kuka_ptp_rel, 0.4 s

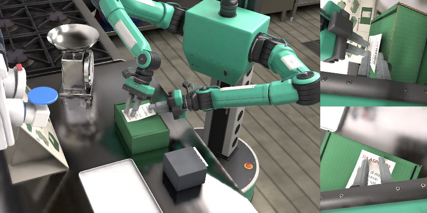R joints 120 23 -118 103 -97 65 -96, 654 -74 96, 51 -3 -86, -6 -100 0, 21. L joints 108 37 -120 121 -13 -25 30, 587 -17 97, 55 -79 -26, -23 15 -96, 13. Torso joints 527. Base. Camera 1703 711 1115, -68 -42 -60, -56 83 5

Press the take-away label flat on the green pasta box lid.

R: PTP_REL {A1 -0.19, A2 -0.05, A3 -0.07, A4 -0.13, A5 -0.11, A6 -0.11, A7 -0.02}
L: PTP_REL {A1 0.53, A2 0.64, A3 -0.16, A4 0.55, A5 0.33, A6 0.26, A7 -0.18}
L: GRIP(13.2)
